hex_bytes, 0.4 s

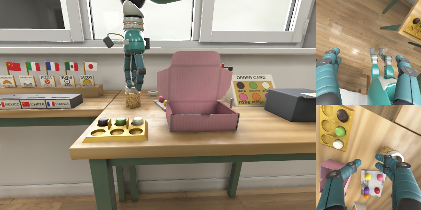R -68 75 451, -1 100 -1, -46 1 89, 33, tips 0 -26 146, 12 24 147, -12 24 147. L -327 -74 135, 0 100 0, 92 0 39, 126, tips 0 75 145, 12 -74 147, -12 -74 147. Base. Head -23 18. Camera 169, 0 30 95, 100 0 0

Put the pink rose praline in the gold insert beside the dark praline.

3A797C85080980C551BE3800800800800800800800800800800800800800800800000800800800800800800800800800800800800800800
